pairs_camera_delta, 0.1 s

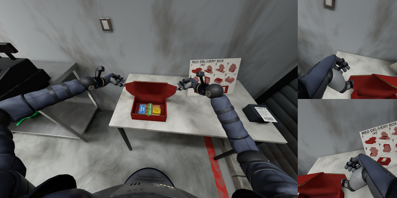R 198 -83 651, -70 19 69, 40 -70 59, 32, tips 15 23 124, 21 70 125, 4 71 125, -12 71 121, -28 73 109. L -178 -110 676, 75 29 60, 22 74 -63, 34, tips 15 -23 124, 21 -72 125, 4 -72 125, -13 -70 121, -28 -72 109. Base. Camera 646, 0 -66 -75

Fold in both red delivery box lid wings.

R: position x=-17 y=+7 z=+11 rotation rx=-0.1 ry=+0.1 rz=+0.1 grip=-8 thumb thumb_x=+1 thumb_y=+6 thumb_z=-1 index index_x=+0 index_y=-4 index_z=-1 middle middle_x=+0 middle_y=-3 middle_z=-1 ring ring_x=+0 ring_y=-6 ring_z=+0 little little_x=+0 little_y=-5 little_z=+0 | L: position x=+17 y=+9 z=+9 rotation rx=+0.0 ry=+0.0 rz=+0.0 grip=-11 thumb thumb_x=+0 thumb_y=-4 thumb_z=+0 index index_x=+0 index_y=+5 index_z=+0 middle middle_x=-1 middle_y=+5 middle_z=+0 ring ring_x=+0 ring_y=+5 ring_z=+0 little little_x=+0 little_y=+4 little_z=+0 | base forward=+0 left=+0 turn_left=+0.0
